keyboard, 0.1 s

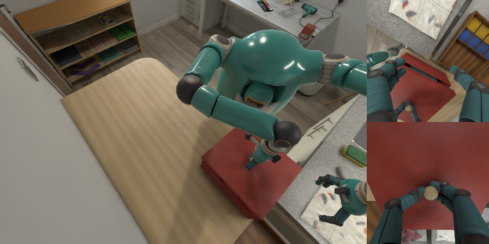R 274 643 187, -2 100 -4, 73 4 68, 7, tips 0 -12 143, 12 11 144, -12 14 144. L 454 586 49, 1 100 1, -36 1 -93, 91, tips 0 55 145, 12 -53 147, -12 -53 147. Base. Camera 799, 1 87 49, 100 -1 0

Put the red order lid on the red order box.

R> d1 f2 w1 x7
